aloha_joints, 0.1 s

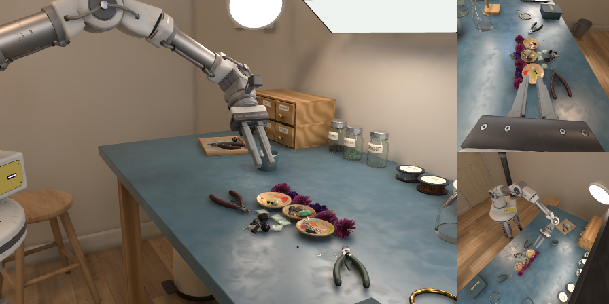R joints -50 63 -5 60 -48 78 -58, 560 319 73, 46 -64 -61, -81 -58 0, 16. Torso joints 185. Camera 746 -500 329, -29 92 -27, 95 30 -1
[-0.878, 1.093, -0.084, 1.046, -0.833, 1.355, -1.018, 0.20, 0.185]

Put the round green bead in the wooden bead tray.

[-0.850, 1.080, -0.094, 1.098, -0.846, 1.304, -1.007, 0.20, 0.185]
